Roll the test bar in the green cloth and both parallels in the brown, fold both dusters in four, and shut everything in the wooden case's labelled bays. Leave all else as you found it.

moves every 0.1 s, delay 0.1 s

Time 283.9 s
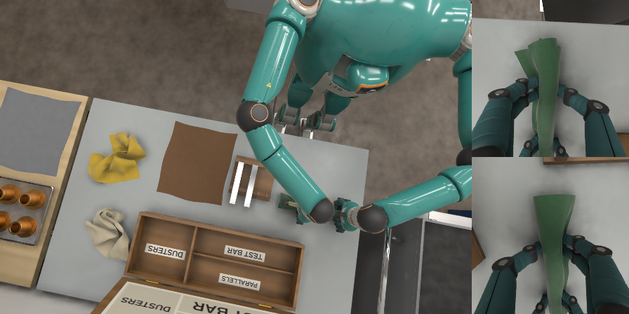C581 R550733243500600500520500598023t500482646i512523647m488522647e506658301 L583733237500600500480500402023t500518646i512478647m488477646e647662273

hold
hold
hold
hold
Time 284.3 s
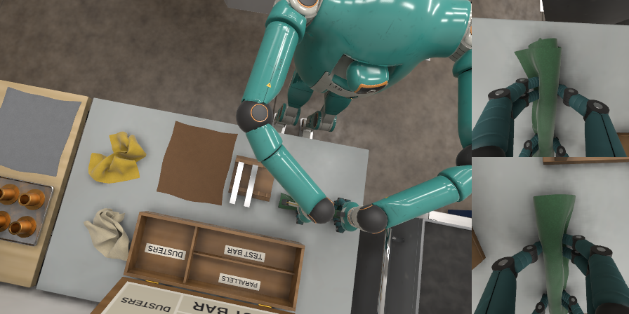C581 R550733243500600500520500598023t500482646i512523647m488522647e506658301 L583733237500600500480500402023t500518646i512478647m488478646e647662273

hold
hold
hold
hold
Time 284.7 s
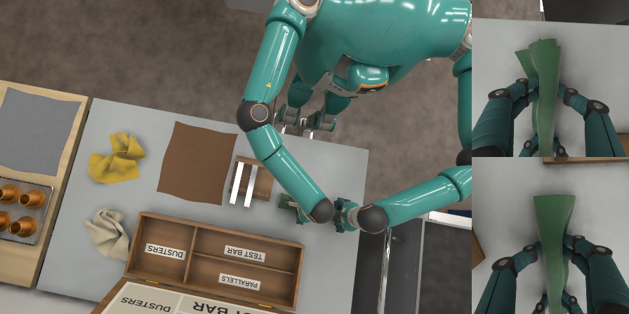C581 R550733243500600500520500598023t500482646i512523647m488522647e506658301 L583733237500600500480500402023t500518646i512478647m488477646e647662273

hold
hold
hold
hold
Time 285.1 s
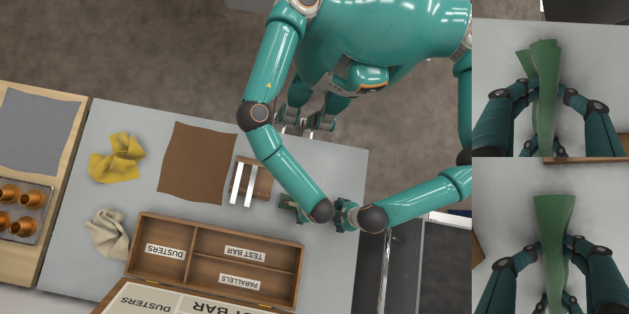C581 R550733243500600500520500598023t500482646i512523647m488522647e506658301 L583733237500600500480500402023t500518646i512478647m488478646e647662273

hold
hold
hold
hold
